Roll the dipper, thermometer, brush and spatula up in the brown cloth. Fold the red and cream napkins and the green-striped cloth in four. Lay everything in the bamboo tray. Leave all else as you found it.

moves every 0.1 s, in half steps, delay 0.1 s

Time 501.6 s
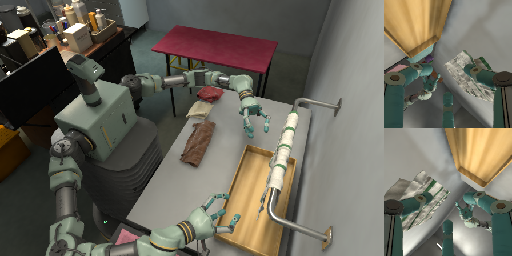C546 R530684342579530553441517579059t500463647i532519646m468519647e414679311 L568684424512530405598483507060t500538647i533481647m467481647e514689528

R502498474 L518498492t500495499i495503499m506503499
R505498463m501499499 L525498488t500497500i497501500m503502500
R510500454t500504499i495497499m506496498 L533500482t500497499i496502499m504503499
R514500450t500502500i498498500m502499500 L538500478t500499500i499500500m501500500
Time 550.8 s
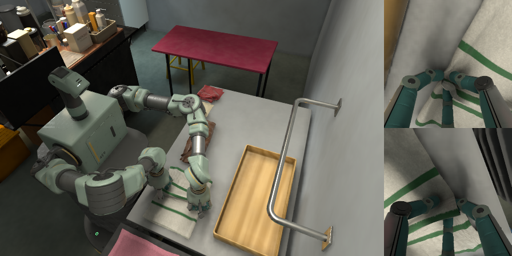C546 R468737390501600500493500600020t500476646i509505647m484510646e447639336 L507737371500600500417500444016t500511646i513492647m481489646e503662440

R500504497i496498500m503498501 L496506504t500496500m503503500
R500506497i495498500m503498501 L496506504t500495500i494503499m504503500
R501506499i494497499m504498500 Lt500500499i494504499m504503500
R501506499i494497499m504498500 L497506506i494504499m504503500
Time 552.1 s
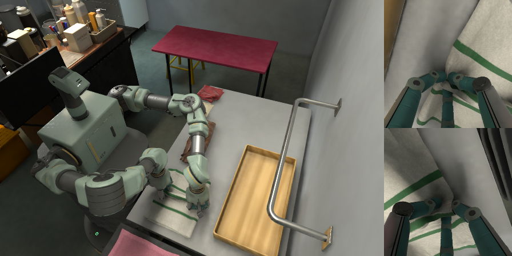C546 R469737390500600500493500600006t500481644i503499647m489502646e447640335 L506737371500600500417500444005t500509646i509494647m489493646e503662440

hold
L497504503
hold
R499506499 L497506503
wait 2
R499502499t500505498i485494490m514496493 L497502503t500491495i485509490m511507493
R499496499t500506498i484494490m515496493 L499498501t500490495i484510490m512507493
R499490499m515496492 L499490501
R497480500t500506498i483494489m515496492 L499480501t500490495m512507493
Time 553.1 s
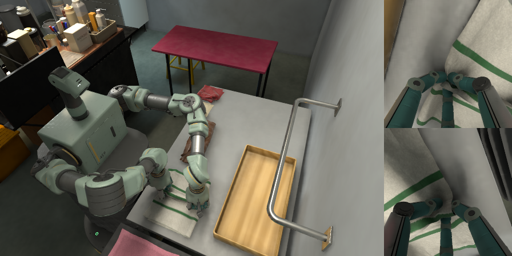C546 R469737390500600500493500600005t500482644i503498647m490501646e447640335 L506737371500600500417500444005t500508646i508494647m489493646e503662440

R496470502 L497470503
R496462502m515496492 L497462503
R497458500500498500500 L499458504500498500500
R500458500 L500456503
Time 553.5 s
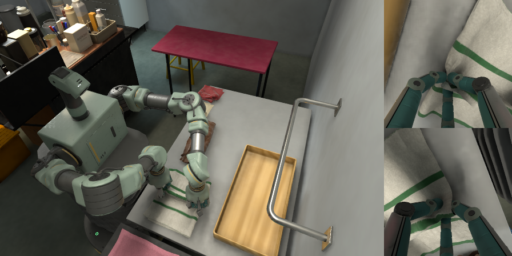C546 R468733390500600500492500600005t500482644i503498647m490501646e445637335 L506733371500600500417500444004t500508646i508494647m489493646e503660440

R499458499 L502458504
R500458500500498500500 L500458503
R497458500 L499458504500498500500
R499458501 L499458504
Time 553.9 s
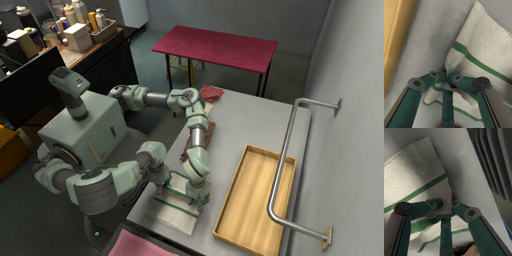C546 R469726389500600500491500600005t500482644i503498647m490501646e442634334 L507727372500600500418500443004t500508646i508494647m489493646e502656441

R499458501 L499456504
R499458501 L500458503
R499458501 L500458503
R500458500 L501458501
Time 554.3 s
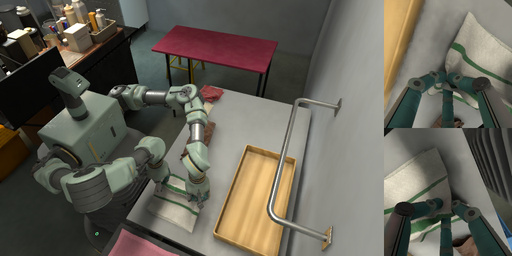C546 R469720389500600500491500600005t500482644i503498647m490501646e440630334 L507720372500600500418500442004t500508646i508494647m489493646e502652442

R500458500 L500458500
R501458501 L500458500
R501458501 L501458501
R501460501 L501458501
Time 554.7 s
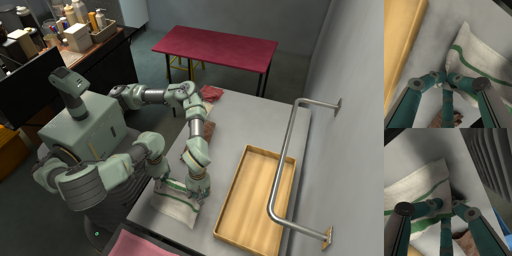C546 R469714389500600500491500600005t500482644i503498647m490501646e437627334 L507714372500600500418500442004t500508646i508494647m489493646e500648442

R501458501 L503458503
R501460501 L501458501
R501462501 L501462501
R503468500 L500466500
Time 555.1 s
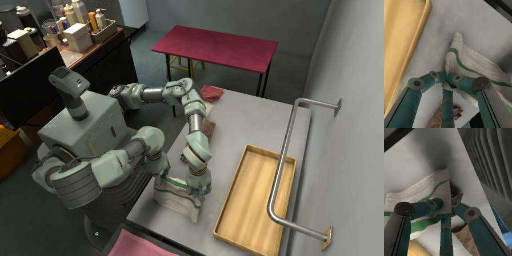C546 R469707389500600500491500600005t500482644i503498647m490501646e434624334 L508708372500600500418500442004t500508646i508494647m489493646e499644442

R501474501 L500472500
R501480501 L500480500
hold
hold
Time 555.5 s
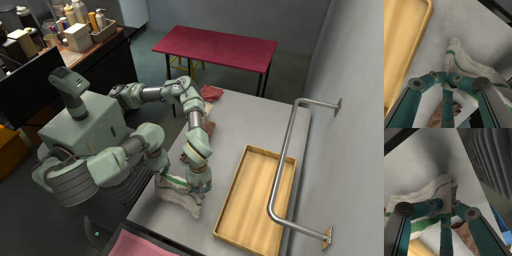C546 R470704389500600500491500600005t500482644i503498647m490501646e433622334 L508704372500600500418500442004t500508646i508494647m489493646e497642442

R499496501 L499496501
hold
hold
hold
